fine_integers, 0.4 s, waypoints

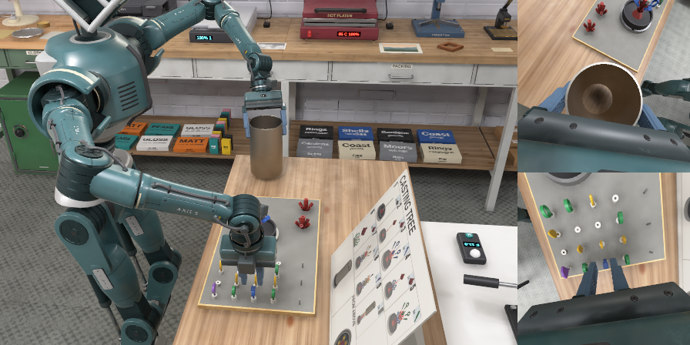R 488 -406 75, 1 22 -98, 100 1 2, 24. L 455 147 147, 14 -54 -83, -96 -26 1, 99. Base. Camera 631 -1253 866, -12 85 -52, 99 13 -2
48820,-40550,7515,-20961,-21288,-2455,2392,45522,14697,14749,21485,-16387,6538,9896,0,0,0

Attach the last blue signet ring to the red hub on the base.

48950,-41084,7123,-21051,-21110,-2132,2392,45450,14717,15069,21473,-16384,6574,8600,-11,-20,-3
